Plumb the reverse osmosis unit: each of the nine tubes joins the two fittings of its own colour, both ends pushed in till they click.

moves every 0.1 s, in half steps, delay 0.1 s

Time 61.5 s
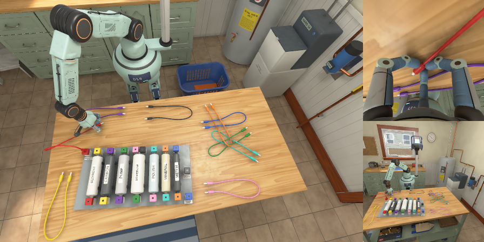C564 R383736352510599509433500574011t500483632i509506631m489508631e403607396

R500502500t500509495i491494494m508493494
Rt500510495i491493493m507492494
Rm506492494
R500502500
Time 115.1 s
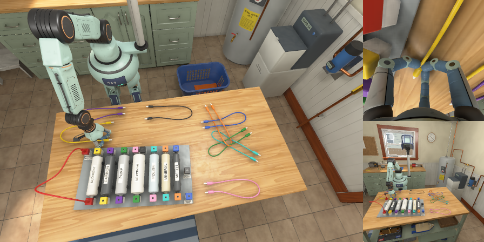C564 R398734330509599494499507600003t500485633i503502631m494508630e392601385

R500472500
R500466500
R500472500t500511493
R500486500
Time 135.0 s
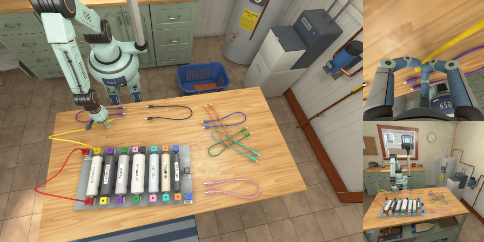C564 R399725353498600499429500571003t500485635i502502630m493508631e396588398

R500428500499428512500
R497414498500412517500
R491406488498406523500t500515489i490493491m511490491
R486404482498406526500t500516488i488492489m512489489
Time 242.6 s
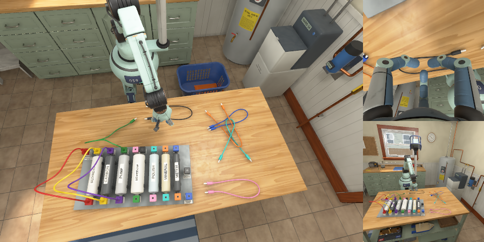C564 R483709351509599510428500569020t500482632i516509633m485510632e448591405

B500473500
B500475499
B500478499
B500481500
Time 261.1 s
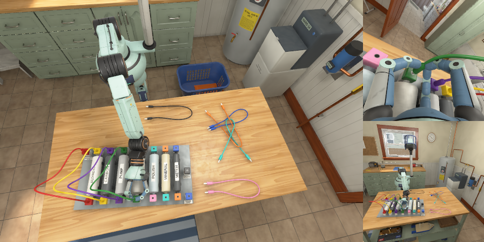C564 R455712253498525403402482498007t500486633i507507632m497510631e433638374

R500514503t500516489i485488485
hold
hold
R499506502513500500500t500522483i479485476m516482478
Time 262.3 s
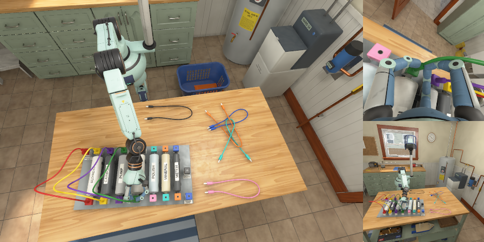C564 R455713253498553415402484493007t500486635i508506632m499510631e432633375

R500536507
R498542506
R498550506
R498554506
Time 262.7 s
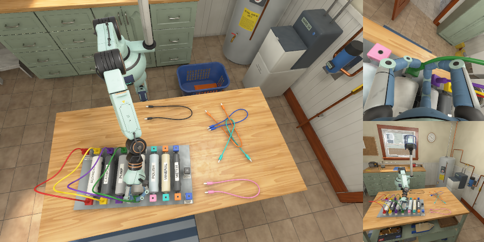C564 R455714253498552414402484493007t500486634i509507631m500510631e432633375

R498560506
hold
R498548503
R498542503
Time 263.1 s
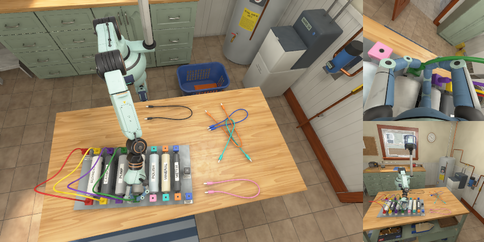C564 R455715254498551414401484493008t500486634i510506631m501510630e432635374

R498532503
R498522503
R498514503
R498514503
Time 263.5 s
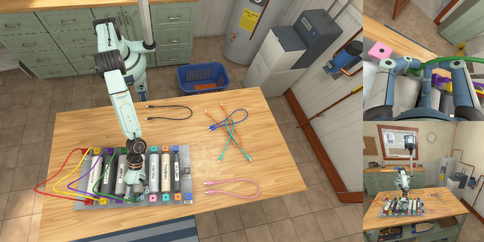C564 R455715254498553415402484493007t500486634i509506631m500510630e432634375

R498514503
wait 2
R498512503t500524480i476485476m517484477
R498508503t500514489i486491489m507490489
R498502503t500501496i501500499m493499499
R496498505t500496498i507503501m487503502
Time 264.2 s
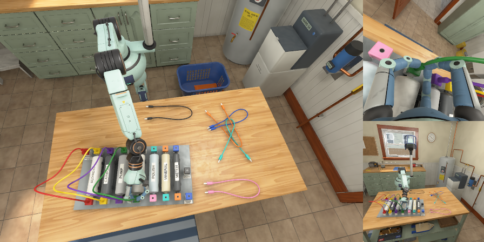C564 R455715254498553415402484492007t500486634i509506631m500510631e432633375

R497498510i509503501m485503502
R501496523t500498499i509502502m487499503
R506492546i507501502m494498501
R513486567m499498500
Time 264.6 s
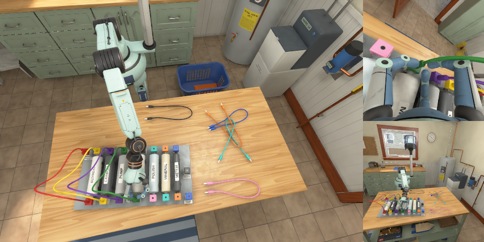C564 R455714256498554416402483492020t500482632i515509632m486511632e432630376

R528476580i500500501m501499500
R541472585t500501500i498500499
R548468590i497499499
R547468594
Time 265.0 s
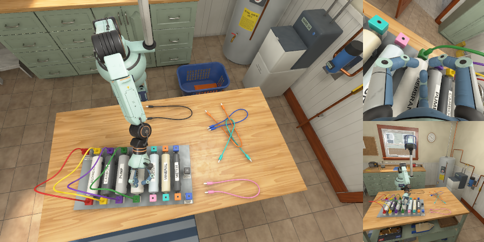C564 R460709272498554416402483492022t500481632i518510633m484509632e435617383

R539472601
R531476603
R524476605
R519478606
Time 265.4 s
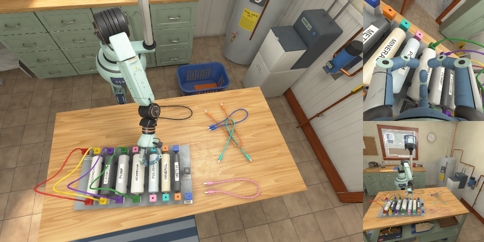C564 R468703293498554416402483492020t500482632i516509632m484509633e439603394

R518476607
R512472601501502498500
R503464584504510488500
R490456560505520476500
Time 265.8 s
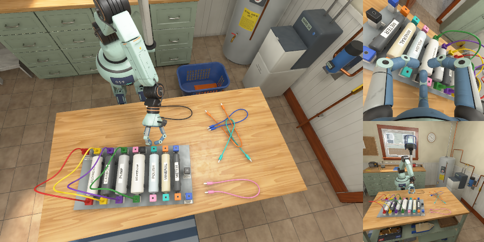C564 R472697316498554416402484492019t500482632i516509632m484509633e440592407

R481452539507528468500
R476452522510534460500
R472454507511536458500
R470456500511534458500
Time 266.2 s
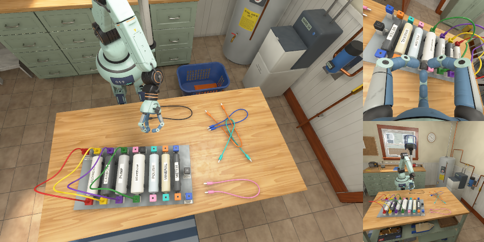C564 R467686326495560420402511514019t500482632i516509632m484509633e432581418

R470456497509534457500
R466458495508536459500
R460468493508536459500
R458484493509536457500
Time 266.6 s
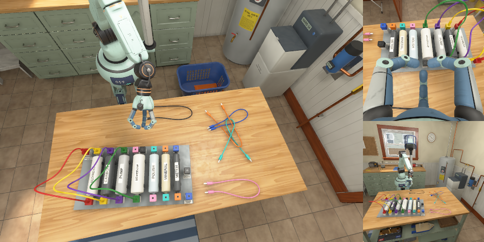C564 R461678325495566425414535537019t500482632i516509632m484509633e426577423

R462514494509534457500
R474540495508534459500
R482554497508536459500
R488554499508534459500
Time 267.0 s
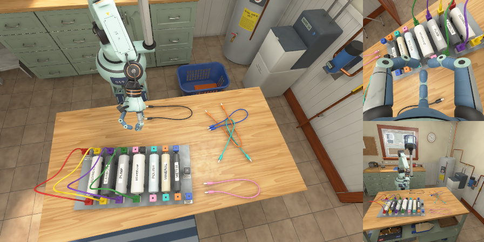C564 R454680324499573431441555559019t500482632i516509632m484509633e421576423

R490554497508534459500
R490552497508534459500
R493544500508528466500
R494532501505520476500
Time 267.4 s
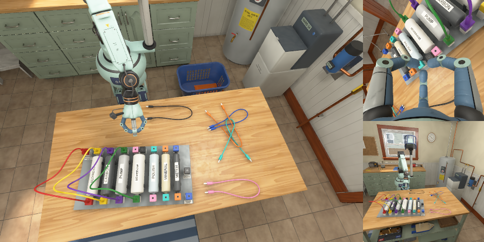C564 R451692324505577437482563575019t500482632i516509632m484509633e422580415

R497516500502510487500
hold
hold
hold
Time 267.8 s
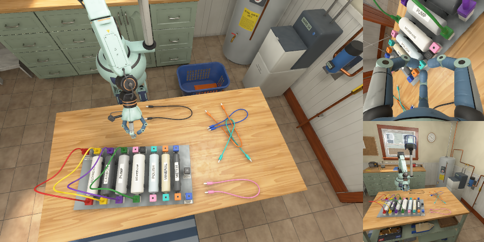C564 R451695324508578438492563577019t500482632i516509632m484509633e422580414

B500501500
B500504500
B500508500
B500512500
B500516500
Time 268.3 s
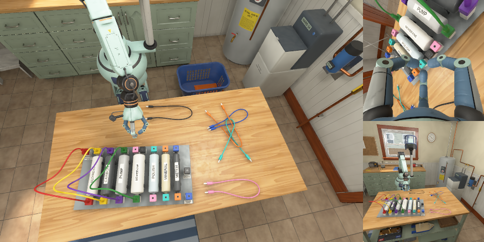C564 R453695324508578438491563577019t500482632i516509632m484509633e423580414

B500521501
B500524501
B500527501
B500530500
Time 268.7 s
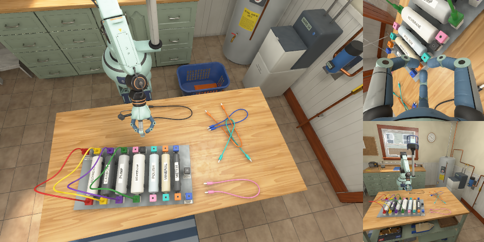C564 R463695326508578438491563577019t500482632i516509632m484509633e432580416

B500533500
B500534501
B500536501
B500537501
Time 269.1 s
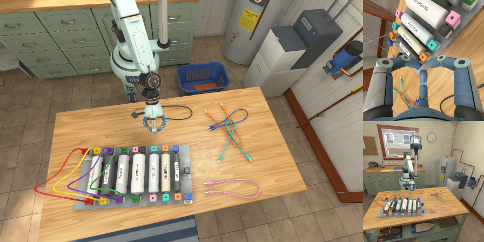C564 R477695329508578438491563577019t500482632i516509632m484509633e445580418

B500537501
B500538501
B500538501
B500537501
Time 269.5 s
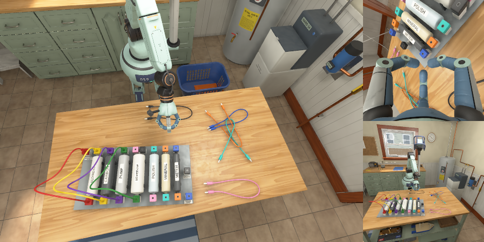C564 R493695332508578438491563577019t500482632i516509632m484509633e462580421

B500536500
B500535500
B500532501
B500530501
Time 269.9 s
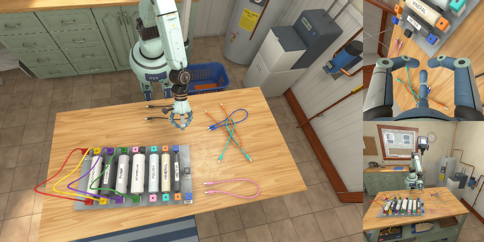C564 R509695335508578438491563577019t500482632i516509632m484509633e477580424

B500527500
B499523500
B499520501
B500516501
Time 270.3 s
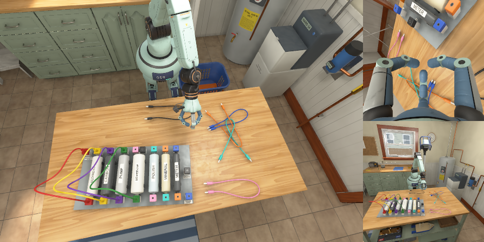C564 R520696337508578438491563577019t500482632i516509632m484509633e489580427

B500512500
B500508500
hold
B500501500
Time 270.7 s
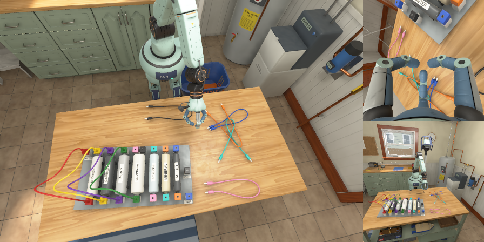C564 R525695338508578438491563577019t500482632i516509632m484509633e495580428

B500501500
B500502500
B500503500
B500504500
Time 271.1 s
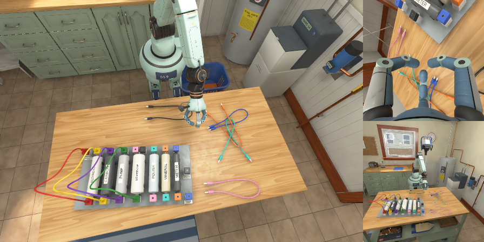C564 R525695338508578438491563577019t500482632i516509632m484509633e495580428

B500505500
B500506500
B500507500
B500507500
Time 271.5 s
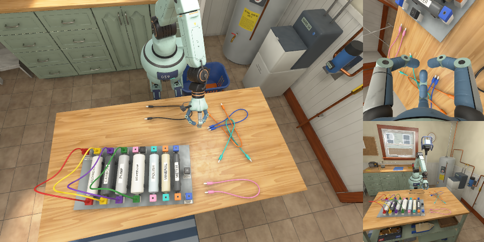C564 R528695339508578438491563577019t500482632i516509632m484509633e498580429

B500508500
B500509500
B500509501
B500509501
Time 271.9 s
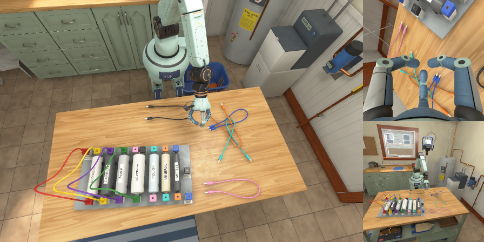C564 R532695339508578438490563577019t500482632i516509632m484509633e501580429

B500510500
B500510500
B500510500
B500511500
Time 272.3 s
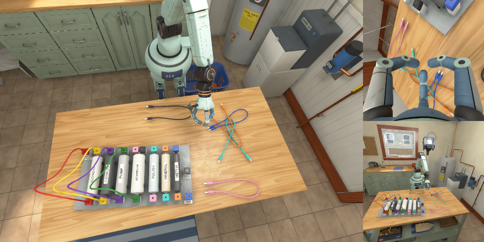C564 R536695340508578438490563577019t500482632i516509632m484509633e505580430

B500511500
B500511500
B500511500
B500511500
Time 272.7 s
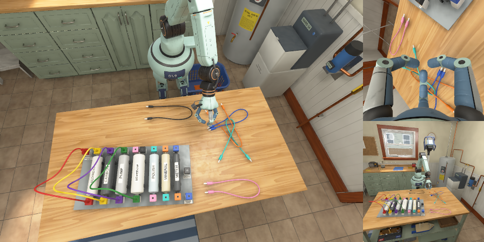C564 R541695341508578438490563577019t500482632i516509632m484509633e510580431

B500510501
B500510501
B500510500
B500509500
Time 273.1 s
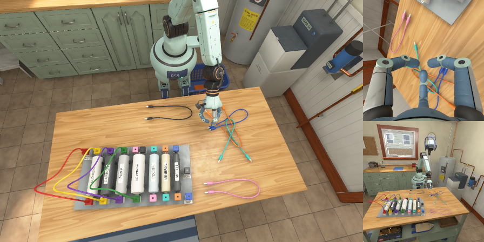C564 R545695342508578438490563577019t500482632i516509632m484509633e514580432

B500508500
B500508500
B500508500
B500507500
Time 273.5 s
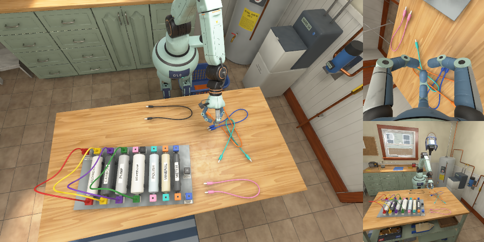C564 R549695343508578438490563577019t500482632i516509632m484509633e518580433

B500506500
B500505500
B500504500
B500503500
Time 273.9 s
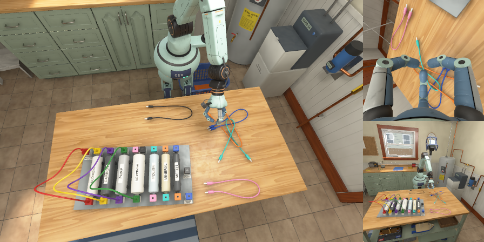C564 R551695343508578438490563577019t500482632i516509632m484509633e520580433

B500502500
hold
hold
hold
hold
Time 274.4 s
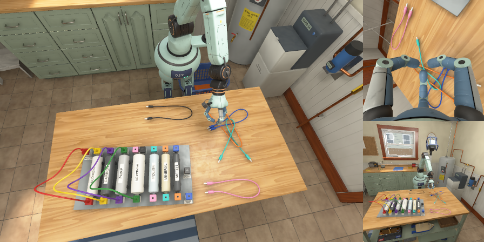C564 R551695343508578438490563577019t500482632i516509632m484509633e521580433

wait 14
Rt500500501i500500501
Rt500506504i498500505m502499505
Rt500524507i497501515m502499515
Rt500540502i497503520m501499520
Rt500540495i497503516m500499516
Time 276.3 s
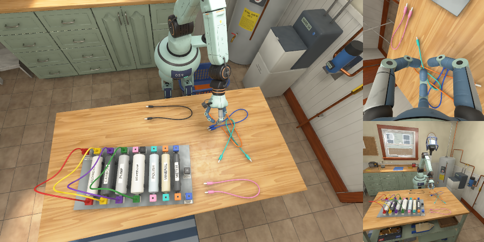C564 R551695343508578438490563577014t500490638i515510640m485509640e521580433

Rt500529490i497501507
Rt500512494
Rt500502498
Rt500494504i496496496m505497496
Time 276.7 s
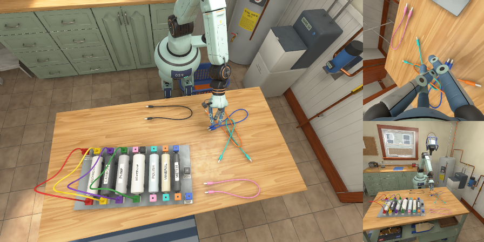C564 R551695343508578438490563577029t500531632i513513656m484509656e521580433

Rt500486509i497495483m505498483
Rt500475513i502497465m501500465
Rt500476511i508501460m494504459
Rt500484507i508504470m492506470
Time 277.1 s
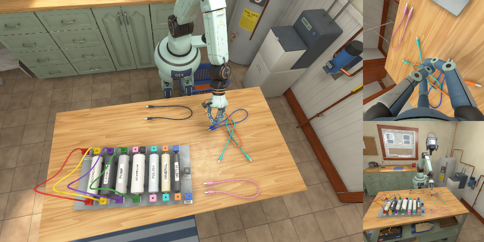C564 R551695343508578438490563577010t500520639i508505639m492503638e521580433

Rt500488506i501504486m499504485
Rt500494502i502502495m497503497
Ri501501497m498501498
R501502496
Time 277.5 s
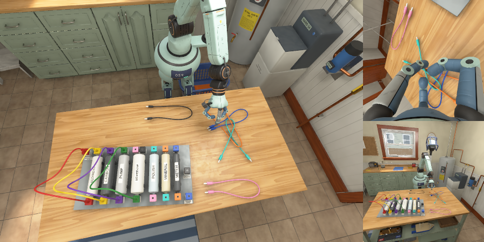C564 R551695343508578438490563577009t500502646i516509610m484509611e521580433

R503510475t500499500
R508520452
R514530428
R517534416
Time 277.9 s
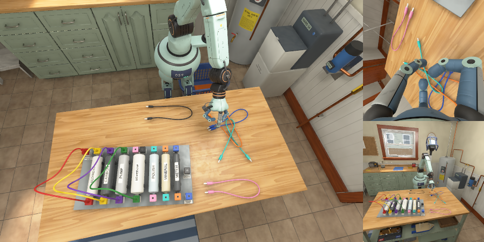C564 R553699336508578438490563577009t500500647i516509608m483509608e523586426

R518536411
R517534410500502500500
R516534407
R518534409
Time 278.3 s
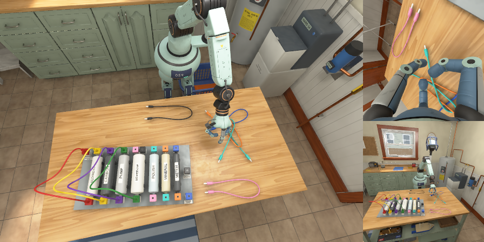C564 R556706319508578438491562578009t500500647i516509608m483509608e526596415

R518534409
R516534407
R516534407
R518536409
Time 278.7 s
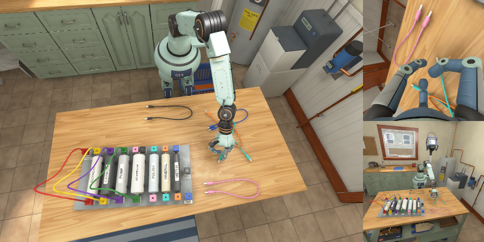C564 R560713300507578438491562578009t500500647i516509608m483509608e530612403

R519536407
R518534411
R514526431
R508516456
